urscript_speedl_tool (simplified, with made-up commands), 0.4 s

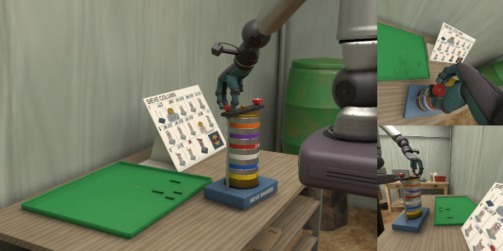R 115 247 1310, 0 100 -1, -42 1 91, 36, tips 15 21 124, 24 72 125, 6 72 126, -10 40 66, -21 39 59. Base. Camera 551, 0 23 97, 100 0 0

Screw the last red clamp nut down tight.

speedl(in_tool([-0.003, 0.002, 0.001, -0.02, -0.01, -0.59]), a=5)
rq_move(160)
set_thumb([0.000, 0.000, 0.000])
set_index([0.000, 0.000, 0.000])
set_middle([0.000, 0.000, 0.000])
set_ring([0.000, 0.000, 0.000])
set_little([0.000, 0.000, 0.000])
set_base([0.000, 0.000, 0.000])
